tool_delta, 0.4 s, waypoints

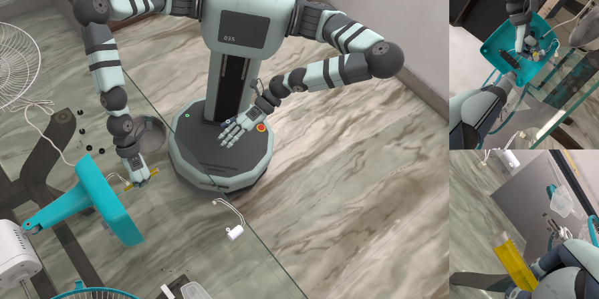R -132 1079 508, -8 100 -5, 54 0 -84, 0, tips 14 35 103, 15 42 104, 5 39 51, -9 36 47. L 148 1032 659, -21 96 -20, 69 29 66, 24, tips 47 -87 62, 23 -122 80, 4 -126 89, -15 -121 82. Camera 1133, 9 86 51, 99 -11 0

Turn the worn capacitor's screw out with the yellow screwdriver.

R498495500537498493500t502529483i505475484m500499501r500500500 L500500500500500500499t500500501i500500500m500497496r500500500
